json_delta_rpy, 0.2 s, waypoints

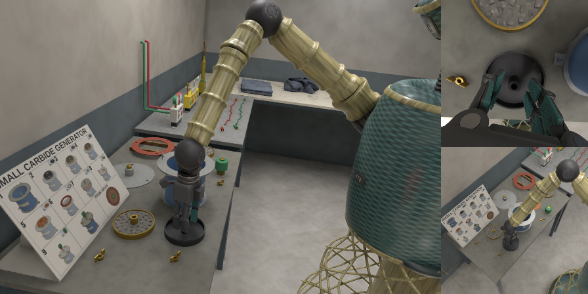R 707 -12 48, 0 0 -100, -44 -90 0, 48. Camera 698 770 660, -9 -91 -41, -99 5 10

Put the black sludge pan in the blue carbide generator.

{"arm": {"position": {"x": 0.0, "y": 0.0, "z": -3.3}, "rotation": {"roll": 0.0, "pitch": -0.1, "yaw": 0.0}}}
